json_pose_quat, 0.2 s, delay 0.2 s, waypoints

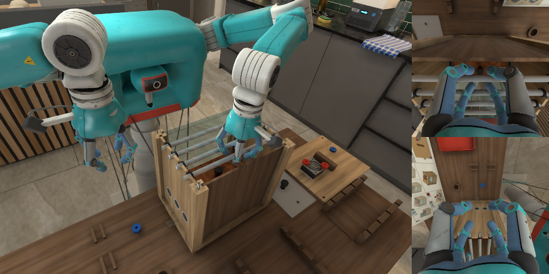R 421 -196 317, 0 -1 -100, -73 69 -1, 43, tips 0 -28 123, 28 0 123, 0 28 123, -28 0 123. L 488 74 254, 0 0 -100, 73 -68 0, 33, tips 0 23 123, 23 0 123, 0 -23 123, -24 0 123. Base. Camera 769 -221 650, -61 43 -66, 52 85 7
{"right": {"position": [0.421, -0.196, 0.317], "rotation": [0.002, 0.396, -0.918, 0.004], "gripper": 0.043, "thumb": [0.000, -0.028, 0.123], "index": [0.028, 0.000, 0.123], "middle": [0.000, 0.028, 0.123], "ring": [-0.028, 0.000, 0.123]}, "left": {"position": [0.488, 0.074, 0.254], "rotation": [0.002, 0.916, 0.400, -0.002], "gripper": 0.033, "thumb": [0.000, 0.023, 0.123], "index": [0.023, 0.000, 0.123], "middle": [0.000, -0.023, 0.123], "ring": [-0.024, 0.000, 0.123]}, "base": [0.000, 0.000, 0.000]}

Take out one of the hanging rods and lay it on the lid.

{"right": {"gripper": 0.042, "index": [0.027, 0.000, 0.123], "middle": [0.000, 0.027, 0.123]}, "left": {"position": [0.487, 0.074, 0.255], "rotation": [0.003, 0.918, 0.397, -0.002], "middle": [0.000, -0.024, 0.123], "ring": [-0.022, 0.000, 0.122]}, "base": [0.001, 0.000, 0.001]}
